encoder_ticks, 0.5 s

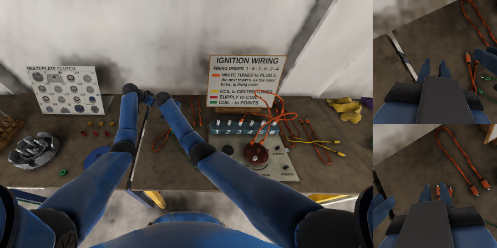R joints -32 48 53 -29 -78 53, 722 62 80, 55 -21 -81, -35 -94 0, 25. L joints 6 42 63 26 -80 -45, 763 192 79, 44 -38 -81, -65 -76 0, 25. Torso joints 618. Base. Head 0 52. Camera 106 0 711, 61 0 -79, 0 -100 0
1684,2591,2650,1722,1157,2652,25,2116,2528,2767,2338,1137,1535,25,618,0,0,2048,2049,2640

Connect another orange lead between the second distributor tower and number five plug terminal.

1677,2581,2543,1703,1242,2740,25,2116,2528,2768,2338,1137,1535,25,618,0,0,2048,2049,2640
